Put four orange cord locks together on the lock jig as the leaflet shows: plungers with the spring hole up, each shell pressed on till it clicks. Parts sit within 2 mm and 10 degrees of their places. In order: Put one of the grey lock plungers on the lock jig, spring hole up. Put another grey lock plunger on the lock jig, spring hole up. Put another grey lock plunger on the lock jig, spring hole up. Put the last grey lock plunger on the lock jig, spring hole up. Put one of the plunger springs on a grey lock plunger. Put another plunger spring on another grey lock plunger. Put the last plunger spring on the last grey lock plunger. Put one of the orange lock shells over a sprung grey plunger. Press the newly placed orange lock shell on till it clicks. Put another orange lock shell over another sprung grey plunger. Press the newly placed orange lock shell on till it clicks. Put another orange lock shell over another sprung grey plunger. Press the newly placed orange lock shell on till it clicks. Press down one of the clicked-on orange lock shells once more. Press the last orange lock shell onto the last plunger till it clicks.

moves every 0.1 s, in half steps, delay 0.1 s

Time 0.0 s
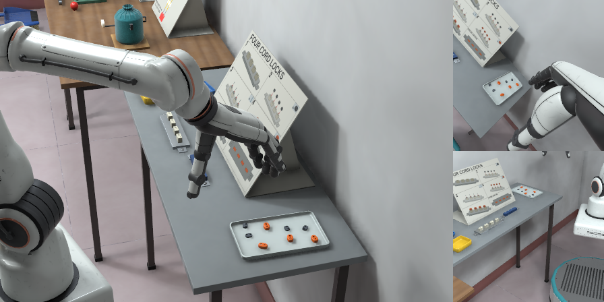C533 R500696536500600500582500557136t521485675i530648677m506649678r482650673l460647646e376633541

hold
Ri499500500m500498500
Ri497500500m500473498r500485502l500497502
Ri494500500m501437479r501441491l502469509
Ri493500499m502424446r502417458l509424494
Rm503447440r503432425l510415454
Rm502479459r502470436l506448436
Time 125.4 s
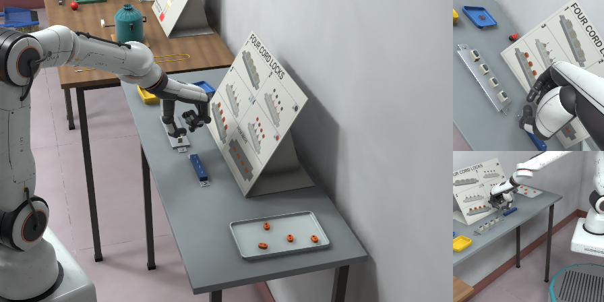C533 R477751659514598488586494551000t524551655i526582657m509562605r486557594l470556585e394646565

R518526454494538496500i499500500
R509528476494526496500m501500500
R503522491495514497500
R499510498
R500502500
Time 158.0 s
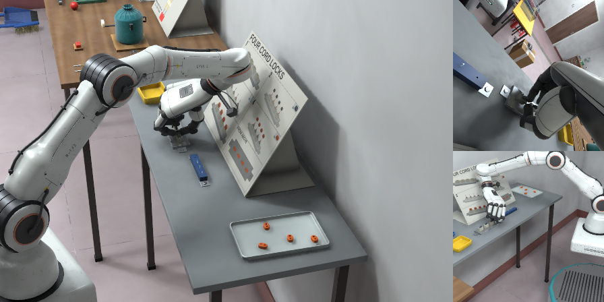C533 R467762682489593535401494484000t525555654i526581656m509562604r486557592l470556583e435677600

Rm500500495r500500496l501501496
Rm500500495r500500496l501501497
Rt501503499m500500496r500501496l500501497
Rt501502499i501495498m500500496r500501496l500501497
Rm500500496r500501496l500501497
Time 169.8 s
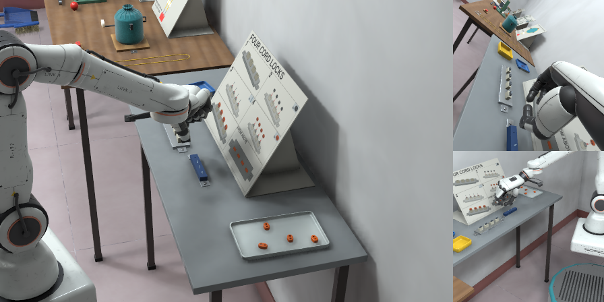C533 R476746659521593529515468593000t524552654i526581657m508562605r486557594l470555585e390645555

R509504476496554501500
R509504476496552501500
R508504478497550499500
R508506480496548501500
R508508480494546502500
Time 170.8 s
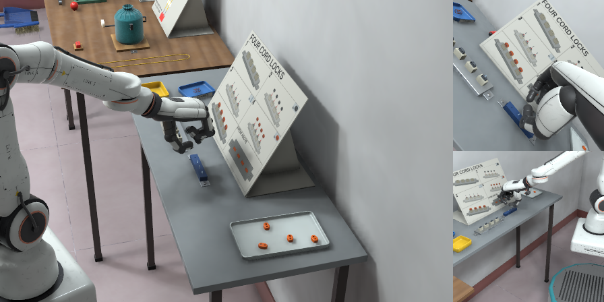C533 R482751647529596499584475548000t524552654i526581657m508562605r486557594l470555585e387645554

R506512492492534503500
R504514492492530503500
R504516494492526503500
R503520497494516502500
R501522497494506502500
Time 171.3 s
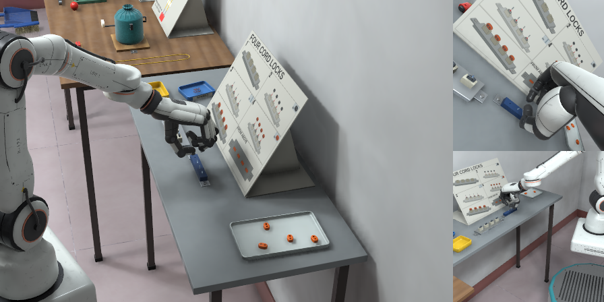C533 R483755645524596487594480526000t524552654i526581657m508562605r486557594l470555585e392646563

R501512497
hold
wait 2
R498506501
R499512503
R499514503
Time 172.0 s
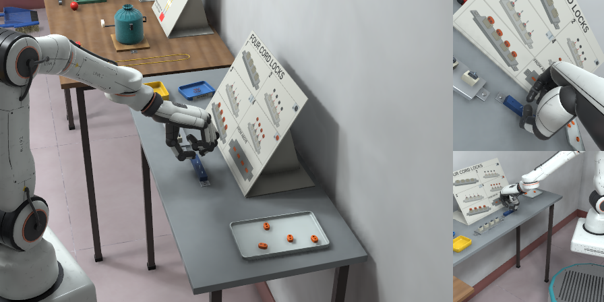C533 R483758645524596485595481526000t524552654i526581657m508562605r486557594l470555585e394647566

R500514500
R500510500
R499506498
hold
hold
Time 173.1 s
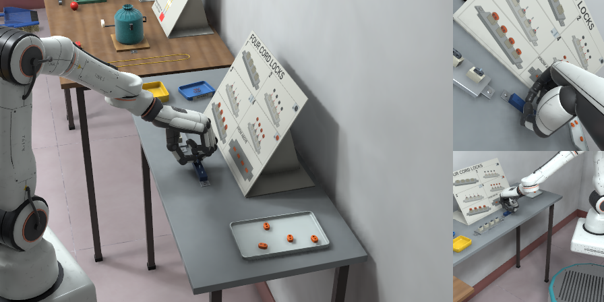C533 R483761645524596485595481526000t524557655i527576657m508562605r486557594l470555585e395647567

Rt500503498i500496497m500500498r500500498l500501499
Rt501507496i501493496m501500495r500500496l501500496
Rt501509496i501491496r500500496l501501496
Rt501507497i501493497m500500495r500500496l501501496
Rt501508496i501492496m500500495r500500496l501501496
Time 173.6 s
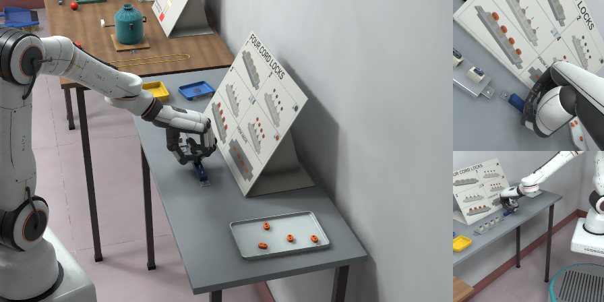C533 R483761645524596485595481526000t524557654i527574656m509562600r486557590l470556580e395647567

Ri502492496r500500496
Rm500500496r500501496l500501497
Rm500500496r500501496l500501497
Rm500500496r500501496l500501497
Rm500501496r500501496l500501497
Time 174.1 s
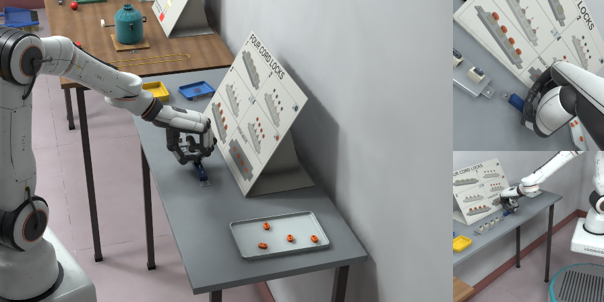C533 R483761645524596485595481526000t524558654i528574656m509562593r486558583l470558575e395647567

Rm500501497
Rm500502498r499502498l500501498
Rm500501498
Rt502510495i501491494m500501499r499502499
Rt502511495i501490494
hold
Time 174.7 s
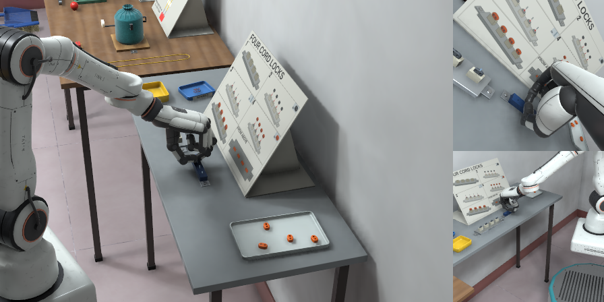C533 R483761645524596485595481526000t524558654i527574656m509564589r486560580l469559572e395647567

Rr500501499
hold
hold
R502496499
R502494499
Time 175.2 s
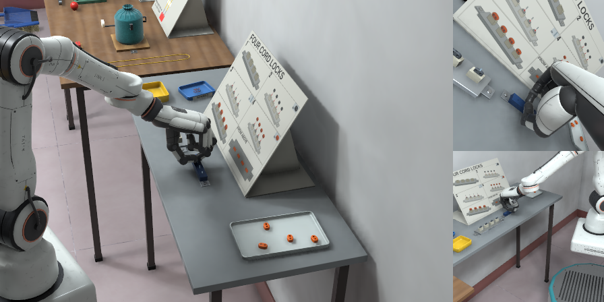C533 R483761645524596485595481526000t524558654i527574656m509564589r486561579l469559572e395647567

hold
hold
R499498498
hold
Rt502512494i502488493
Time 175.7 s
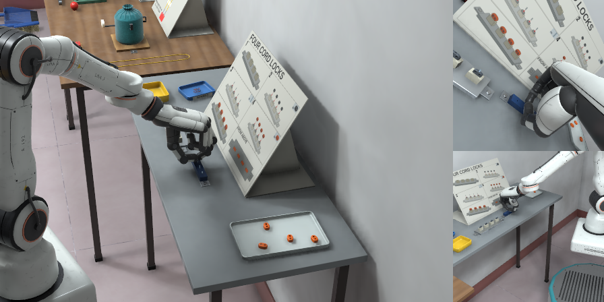C533 R483760645524596485595481526000t524558654i527574656m509564589r486561579l469559572e395647567

R499500498t502513493
Rt502514493i503487492
hold
hold
R499496498
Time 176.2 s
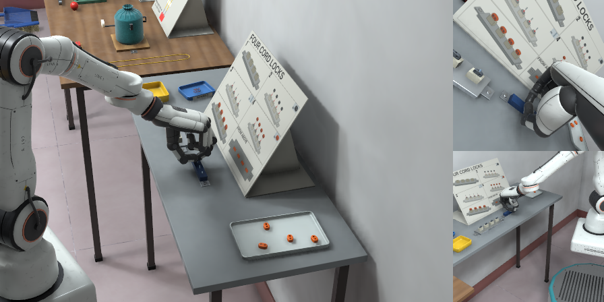C533 R483761645524596485595481526000t524558654i527574657m509564589r486561579l469559572e395647567

R499494498
R499490498
R499488498
R499480498
R500472500
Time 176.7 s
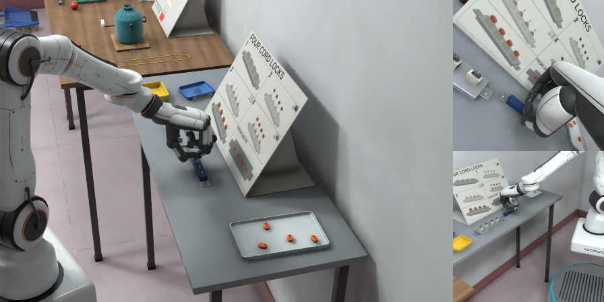C533 R483758645524596485595481526000t524558654i527574657m509564589r486561579l469559572e394646565

R495466510
R491466522
R485478537
R480492547
R477500552
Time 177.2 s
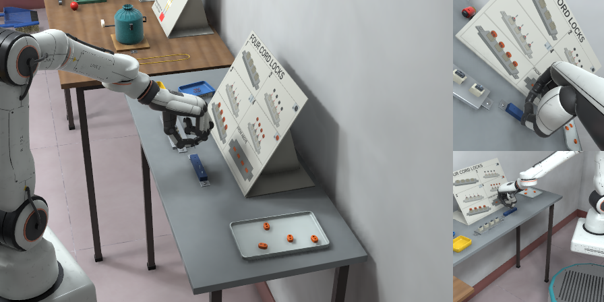C533 R479751653524596485595481526000t524558654i527574657m509564589r486561579l469559572e393647567

R478500554
R480498553
R479498551
R477500552
R477500552
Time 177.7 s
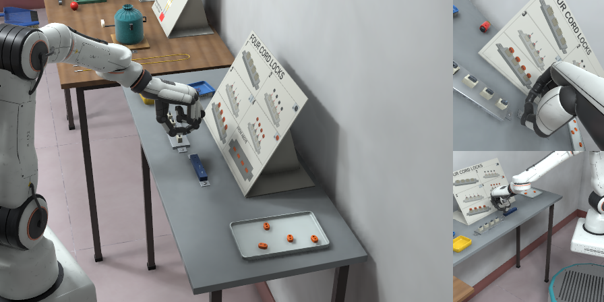C533 R473752668524596485595481526000t524558654i527574657m509564589r486561579l469559572e395649577

R478498554
R477498552
R480498547
R482500542
R487504532
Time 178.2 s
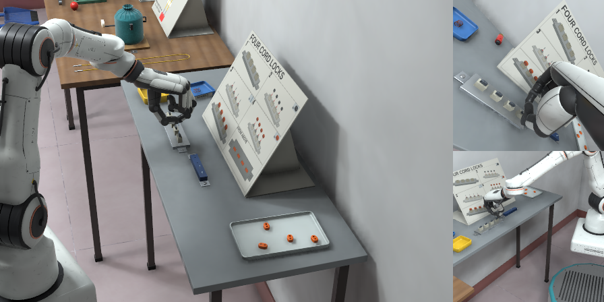C533 R468752682524596484595481526000t524558654i527574657m509564589r486561579l469559572e396653587

R491508522
R495508510
R499506503
R499502498
hold
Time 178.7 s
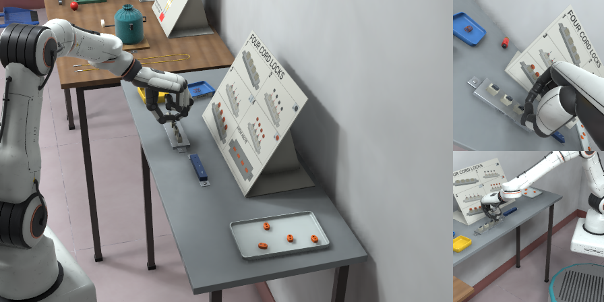C533 R466754685524596485595481526000t524558654i527574657m509564589r486561579l469559572e396655591

hold
R499498498501506502500
R499498498501512502500
R499498498500520500500
R499498498499528498500
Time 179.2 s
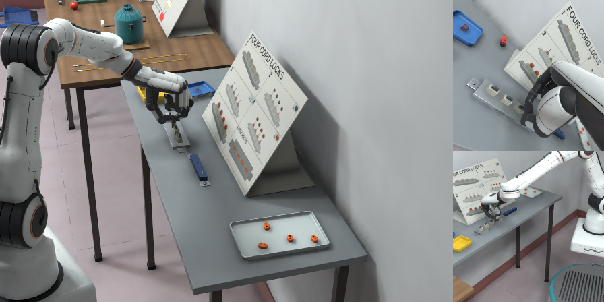C533 R466754685522596483597481517000t524558654i527574657m509564589r486561579l469559572e397656593

R500498500499536498500
R500498500500542500500
R500498500500544500500
R500500500498542501500
R499500498498536501500
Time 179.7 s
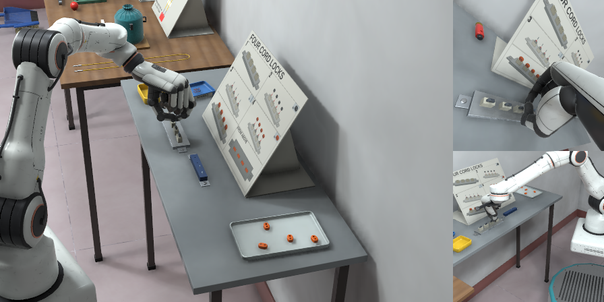C533 R466754685514596477596481481000t524558654i527574657m509564589r486561579l469559572e399665606

R499498498498532501500
R499498498498524501500
R499500498498516501500
hold
R499498498500502500500
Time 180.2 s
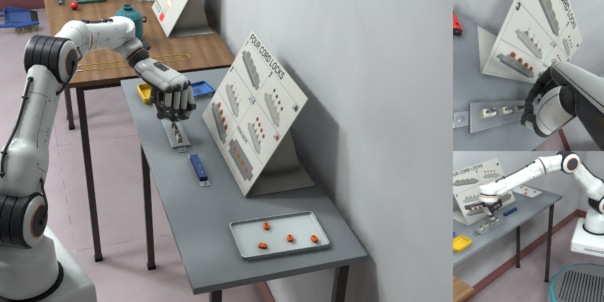C533 R466754685509596474591481462000t524558654i527574657m509564589r486561579l469559572e402671613

hold
hold
R501500497
R501502497
hold
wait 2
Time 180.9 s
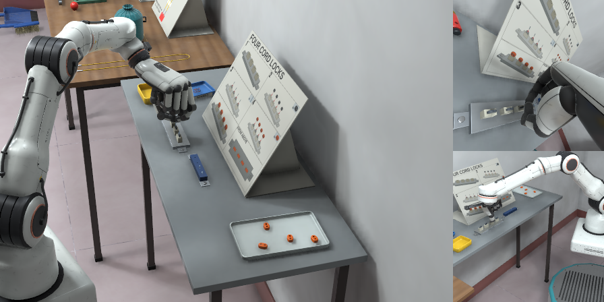C533 R466755685509596474591481462000t524558654i527574657m509564589r486561579l469559572e402671613

R499500498
hold
R499502498
hold
hold
hold
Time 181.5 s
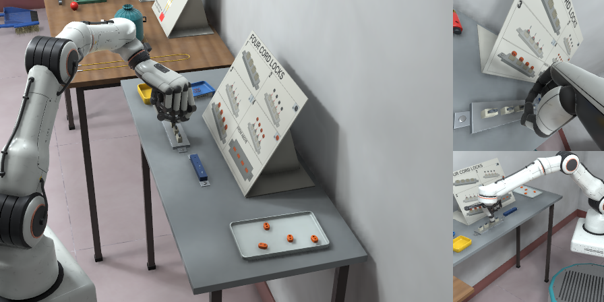C533 R466755685509596474591481462000t524558654i527574657m509564589r486561579l469559572e402672613

R501500497
R501502496
R501502496
R499500498
R499500498
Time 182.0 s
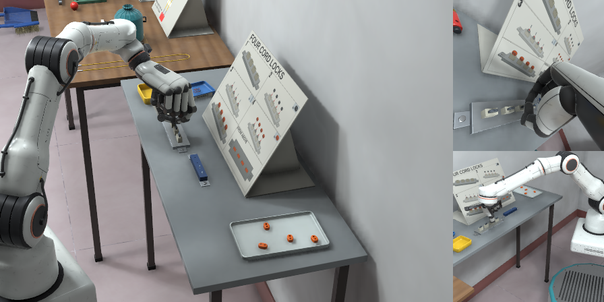C533 R466756685509596474591481462000t524558654i527574657m509564589r486561579l469559572e402672613

hold
hold
hold
Rt501507496i501493496
Rt501500500i500499500
Rt500499500i500502500m500500501r500500501l500500501
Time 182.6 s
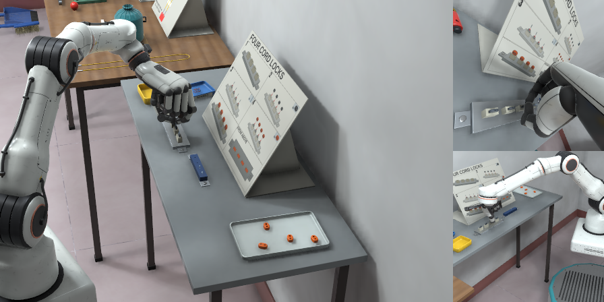C533 R466756685509596474591481462000t524558654i527574657m509564589r486561579l469559572e402672613

Rt500494500i499507500m500500503r500499502l500499502
Rt500496500m500498510r500497509l501497507
Rm500499506r500498506l502496507
Rt500499500m499499509r500496506l501498507
Rm499500508r500498505l501500505
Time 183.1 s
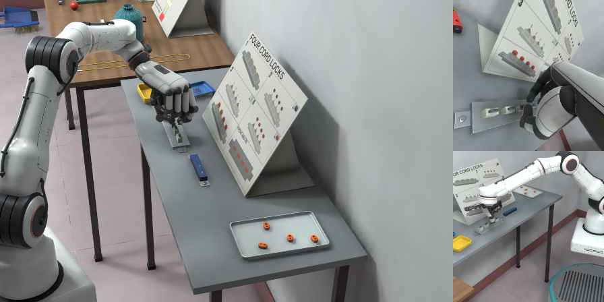C533 R466756685509596474591481462000t524553655i526581657m509562597r486558587l470555579e402672613

R499496498l500501504
R499494498r500500503l500500503
R499488498m500500502r500501502
R499482498r500501502
R501480496
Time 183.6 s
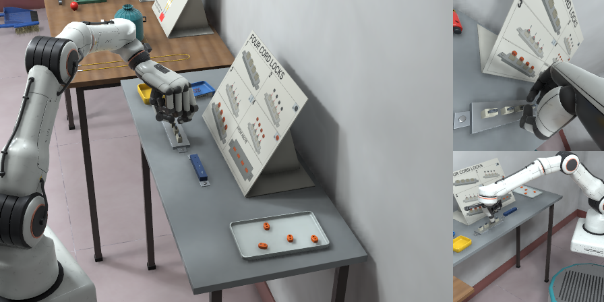C533 R466755685509596474591481462000t524552654i526582657m509562605r486556593l469556584e402671613

R502480493
R508482478500498500500
R515486457500494500500
R525490435500484500500
R529494423500474500500
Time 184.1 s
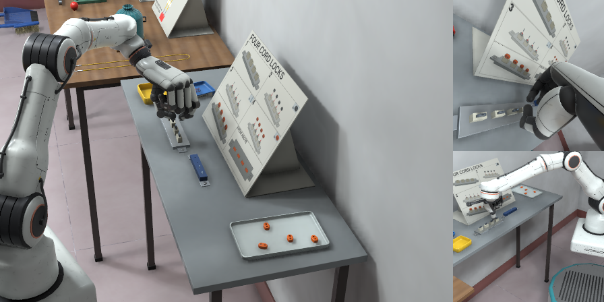C533 R469751679510596474592481466000t524552654i526582657m509561605r486557593l469555585e402664604

R529496416500466500500i501499500
R528498415500460500500m499500500
R528498419499460498500
R528498419501460497500
R529500416502460499500i499500500m501500500
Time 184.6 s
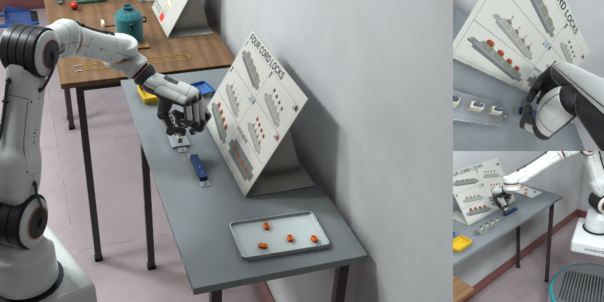C533 R477751658518596478598481499000t524552654i527581657m508561605r486557593l469556585e397649577

R530500412500462500500
R526506422500470500500
R520520441502482499500
R513528464502492499500
R507526483499496498500
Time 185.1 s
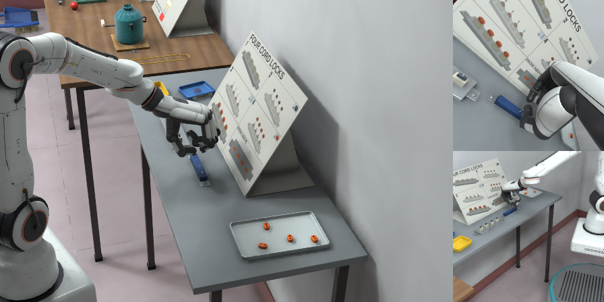C533 R484754639523596485595482525000t524552654i526581657m509561605r486557593l469556585e391646560

R501514496
R499506498
hold
hold
hold
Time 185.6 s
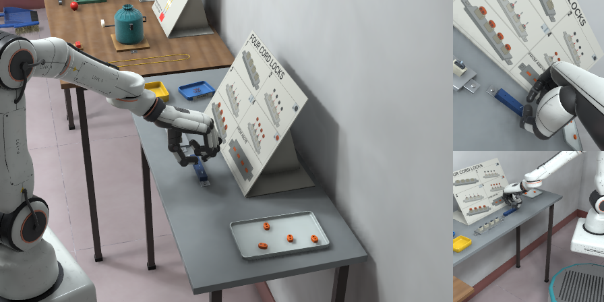C533 R485757638524596485595481526000t524552654i526581657m509561605r486557593l469556585e392646561

R498506501
R499512503
R499516503
R498514501
R500510500
R500506500
